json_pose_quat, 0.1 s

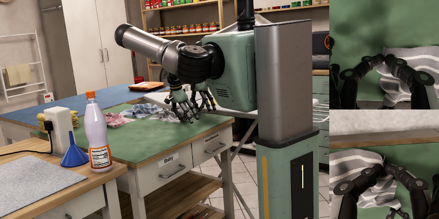R 564 -134 897, -3 14 -99, -96 -26 0, 0, tips 0 -10 145, 23 84 142, 0 7 147, -23 84 142. L 500 21 891, 5 -13 -99, 97 26 1, 0, tips 0 10 145, 23 -78 145, 0 -7 147, -23 -79 145. Base. Camera -897 942 1347, 84 -50 -24, -53 -84 -10
{"right": {"position": [0.564, -0.134, 0.897], "rotation": [0.044, -0.793, 0.605, 0.055], "gripper": 0.000, "thumb": [0.000, -0.010, 0.145], "index": [0.023, 0.084, 0.142], "middle": [0.000, 0.007, 0.147], "ring": [-0.023, 0.084, 0.142]}, "left": {"position": [0.500, 0.021, 0.891], "rotation": [0.059, 0.607, 0.791, -0.037], "gripper": 0.000, "thumb": [0.000, 0.010, 0.145], "index": [0.023, -0.078, 0.145], "middle": [0.000, -0.007, 0.147], "ring": [-0.023, -0.079, 0.145]}, "base": [0.000, 0.000, 0.000]}

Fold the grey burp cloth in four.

{"right": {"thumb": [0.000, -0.004, 0.143], "index": [0.023, 0.085, 0.142], "middle": [0.000, -0.002, 0.143]}, "left": {"position": [0.500, 0.021, 0.897], "thumb": [0.000, 0.002, 0.143], "index": [0.023, -0.081, 0.144], "middle": [0.000, 0.004, 0.143], "ring": [-0.023, -0.081, 0.144]}}
